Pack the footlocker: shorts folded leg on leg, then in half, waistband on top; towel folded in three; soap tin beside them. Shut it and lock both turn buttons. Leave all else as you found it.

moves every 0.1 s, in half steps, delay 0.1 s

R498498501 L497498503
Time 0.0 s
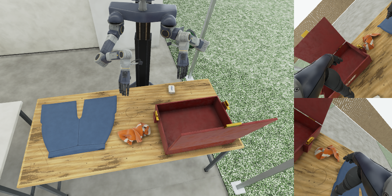C553 R472741456500600500496500400096t515488623i521606624m504606625r487607622l472604602e418731520 L563722481500600500503500600096t515512623i521394624m504394625r487393622l472396602e615713549

B501498500
B504494499
R497500503 B507489499
L494498500 B511483498
B515476497
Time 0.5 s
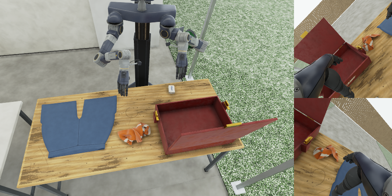C553 R469741454500600500496500400096t515488623i521606624m504606625r487607622l472604602e415731518 L559722479499600500504500600096t515512623i521394624m504394625r487393622l472396602e613713547

B518471496
B521466496
B524462495
B527457495
B529453494
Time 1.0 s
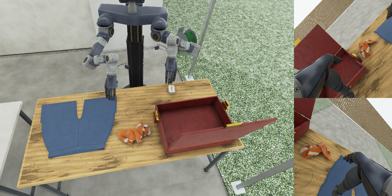C553 R447741444500600500494500400096t515488623i521606624m504606625r487607622l472604602e397731510 L539722467499600500505500600096t515512623i521394624m504394625r487393622l472396602e595713535

B531450494
B533447493
B535444493
B537442493
B538441493
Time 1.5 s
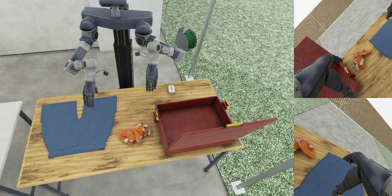C553 R417741430500600500492500400096t515488623i521606624m504606625r487607622l472604602e366731496 L509722452499600500508500600096t515512623i521394624m504394625r487393622l472396602e564713517

B538439492
B538439492
B538439493
B537440493
B536441493
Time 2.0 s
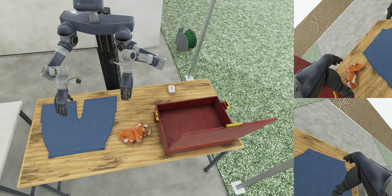C553 R378741413500600501489500401096t515488623i521606624m504606625r487607622l472604602e329731481 L470722432500600501510500599096t515512623i521394624m504394625r487393622l472396602e528713496

B535444493
B534446493
B533449493
B530452494
B528456495
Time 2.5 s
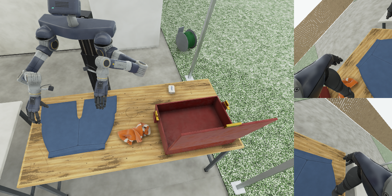C553 R338741397500600500486500401096t515488623i521606624m504606625r487607622l472604602e294731467 L431722414500600501513499599096t515512623i521394624m504394625r487393622l472396602e493713477

B525460495
B522464495
B519469496
B516475497
L503500503 B512481498
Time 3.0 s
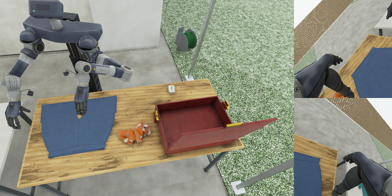C553 R314741389500600500484501401096t515488623i521606624m504606625r487607622l472604602e270731459 L407722403500600501515499599096t515512623i521394624m504394625r487393622l472396602e469713465

B509486499
B505492499
hold
hold
hold
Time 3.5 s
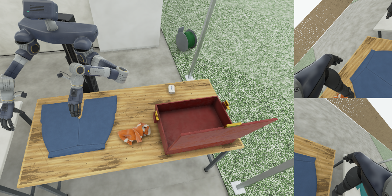C553 R308741387500600501484501401096t515488623i521606624m504606625r487607622l472604602e262731456 L401722401500600501515499599096t515512623i521394624m504394625r487393622l472396602e462713462

hold
hold
hold
hold
hold
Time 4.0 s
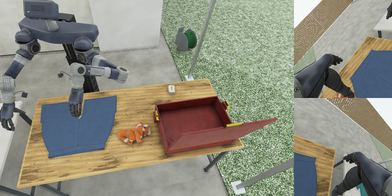C553 R308741386500600501484501401096t515488623i521606624m504606625r487607622l472604602e262731456 L401722401500600501515499599096t515512623i521394624m504394625r487393622l472396602e462713462

hold
R497514524500486500500t500502500i500499500r500499500l500499501 L484520493500508500500t500498500i500501500m500501500r500502500l500501501
R492530543500470500500t500509502i500495501m500497500r500497500l500498501 L466540481500518500500t500491502i500505501m500503500r500503500l500502501
R488538552500466500500t500508502i500495501m500495500 L459548477500520500500t500492502i500505501m500505500
R488536552500466500500t500501501i500498501m500496500r500497500l500499501 L461548478499520498500t500499501i500502501m500503500r500503500l500502501
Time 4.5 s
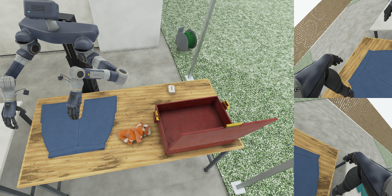C553 R307745392499600500498500400095t515493624i521602625m504605625r488604622l472603603e259735460 L397728398500600501524499597095t515507624i521398625m504396625r488396622l472397603e460716460

R491536552500466500500l500499501 L462548480497520500500r500502500
R494536552502466499500t500498500r500497500 L463546481498520501500t500501500i500501500r500503500e484526490
R493536553502466499500t500506501i500496501m500499500r500498500l500498501 L465546480500520500500t500494501i500504501m500502500l500501501e484522487
R491536552500466500500t500503500i500499500m500497500r500497500l500498501 L464548478500520500500t500498500i500501500m500503500r500503500l500499500e480524486
R490536550500466500500i500498500l500498501 L461548478498520501500t500494501i500503500l500502501e478526487
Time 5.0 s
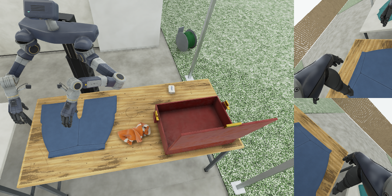C553 R306755406500600500530500405090t515495625i521599626m504601625r488601622l472600604e253747475 L387741392500600501542499591089t515504625i521401626m504399625r488399622l472399604e456723457

R490536550500466500500t500508502i500497501m500497501r500497500l500498501 L461548478498520501500t500482501i500509501m500506500r500503500l500503502e478522487
R493536550500466500500t500499500i500499499m500497500l501500500 L464548478500520500500t500499500i500499500m500501500
R493536550500466500500t500499499i500498499m500497500r500497500l500499501e493524553 L466546479499520498500t500489500i500504501m500504500r500503500l500502501
R491536552502466499500i500501499l500498501 L465548480497520500500t500509498i500498499m500501500
R491536552502466499500t500500499i500501499m500497500r500497500l500496502 L464548478498520501500t500499500i500501500m500503500r500503500l500502501
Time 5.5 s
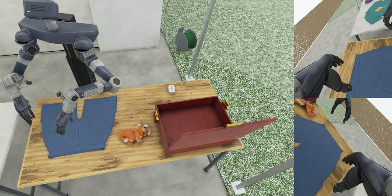C553 R304765418500600500556500417084t515498626i521597627m504597625r488597622l472599605e251756491 L378753386500600501557499582076t515495626i521404627m504403625r488403621l472402606e450729453

R493536550500466500500t500502500i500498499 L464548478500520500500t501485499i500507500m500507500
R493536550501466502500t500504500m500497500r500497500l500498501 L464546478500520500500t500502499i500501499m500503500r500503500l500502501
R491536552501466502500i500497500 L464546478498520501500
R490536550500466500500t500506501i500498501m500498500r500497500l500498501 L464548478498520501500t499510499i500499499m499500500r500503500l500503501
R492536549500466500500t501521500i500489501m500493500 L464548478498520501500m500501500e469506479
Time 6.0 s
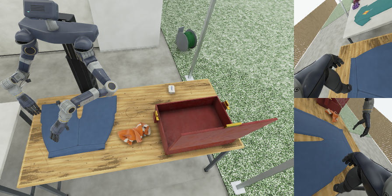C553 R302776433500600500582500442077t515501625i521594626m504593625r488593622l472594607e253763505 L366768379500600501573500568073t515496625i521407626m504408625r488407621l472406607e442734448

R491536552500464500500t500503500i500497500m500497500r500497500l500497501 L464546478498520501500t500499500i500503500m500502500r500503500l500502501
R491536552500464500500i500500499 L465546477497520500500t500495500
R493536550501466502500t499496499m500498500r500497500l500498501 L465548480499520498500t501485500i500506500m500504500r500503500l501502501
R493536550501466502500t500508499i500497500m500496500e503502531 L465546480500520500500t500497500i500502500m500501500
R493536550500466500500t500501500i500496500m500497500r500497500l500497501e500500531 L464546478498520501500t500487499i500509500m500506500r500503500l500503501
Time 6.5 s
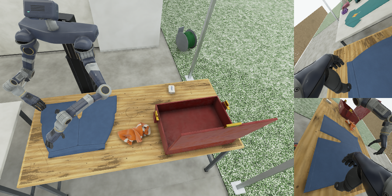C553 R300786447500600500596500472066t515508625i521590626m504588625r488589622l472591609e257766517 L357782372501600500585499552061t515488625i521413626m504412625r488411621l472409609e432736443

R491536552502466499500t500506500i500495500m500497500 L464548478498520501500t499505500i500501500m500502500l500501500
R491536552503466500500t500497500i500498500m500499500r500497500l500497500 L464548478500520500500t500504500i500501500m500503500r500503500l500503500
R493536550501466502500t500501500i500501500 L465546477500520500500t500506500l499500500
R493534548500468500500t500497500i500499500 L466542479497518500500l500501500
R496520529500480500500t500498500 L480526488497512500500l500501500
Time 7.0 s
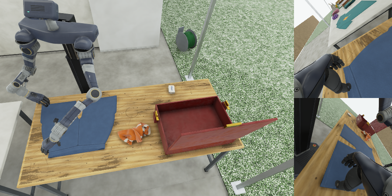C553 R298796460500600500600500504059t515511625i521586626m504585626r488585622l472587609e258766526 L346795366500600501594499535060t515491625i521416626m504415625r488415621l472411609e416738437

R499506511
hold
hold
R501498502
hold
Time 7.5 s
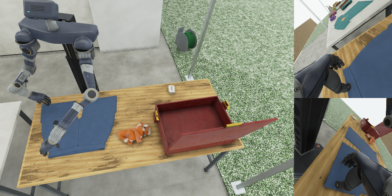C553 R297798462500600500600500510060t515510625i521584626m504585626r488585622l472587609e257766528 L345798365500600500595500532060t515491624i521416626m504415625r488415621l472413609e410737435

R500498503
R501498504 L501498504
hold
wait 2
R499516498 L498514501
R498532494499500498500 L496530498
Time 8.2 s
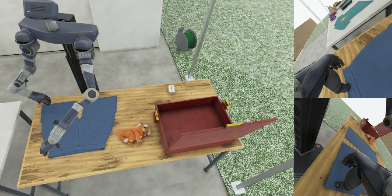C553 R298797463500600500600500510060t515510625i521584626m504585626r488585622l472587609e257766528 L345798365500600500595500532060t515491624i521416626m504415625r488415621l472413609e411738436

R496534493500500497500 L496536498500500503500
R496532493 L496530498
R499526496 L497526500
R499522498499500498500 L498520501498500501500
R498516501 L501516502
